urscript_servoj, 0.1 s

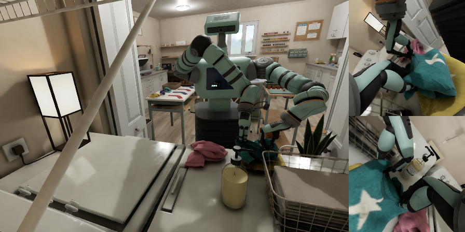R joints 122 12 -120 95 105 -73 152, 456 27 113, 0 -2 -100, 90 -43 0, 0, tips 13 27 104, 18 39 104, 4 39 105. L joints 65 39 -50 73 130 -93 -35, 513 98 114, 0 0 -100, 20 98 0, 1, tips 15 -32 105, 20 -45 106, 4 -46 105. Torso joints 342. Base. Camera 1105 -193 470, -93 -9 -35, -8 100 -6
servoj([2.1378, 0.2127, -2.1004, 1.6506, 1.8381, -1.2738, 2.6606]) # right
rq_move(255) # right
set_thumb([0.013, 0.027, 0.104]) # right
set_index([0.018, 0.039, 0.104]) # right
set_middle([0.004, 0.039, 0.105]) # right
servoj([1.1323, 0.6752, -0.8771, 1.2696, 2.2644, -1.6301, -0.6057]) # left
rq_move(252) # left
set_thumb([0.015, -0.032, 0.105]) # left
set_index([0.020, -0.045, 0.106]) # left
set_middle([0.004, -0.046, 0.105]) # left
set_torso([0.342])
set_base([0.000, 0.000, 0.0000])

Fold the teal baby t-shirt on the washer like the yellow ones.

servoj([2.0982, 0.2028, -2.0955, 1.6045, 1.7669, -1.2441, 2.5995]) # right
set_thumb([0.016, 0.052, 0.094]) # right
set_index([0.015, 0.023, 0.097]) # right
set_middle([0.004, 0.030, 0.100]) # right
servoj([1.1072, 0.6932, -0.8666, 1.2570, 2.2378, -1.5976, -0.6079]) # left
rq_move(255) # left
set_thumb([0.016, -0.058, 0.093]) # left
set_index([0.016, -0.029, 0.098]) # left
set_middle([0.004, -0.038, 0.101]) # left
set_base([0.000, 0.000, 0.0002])
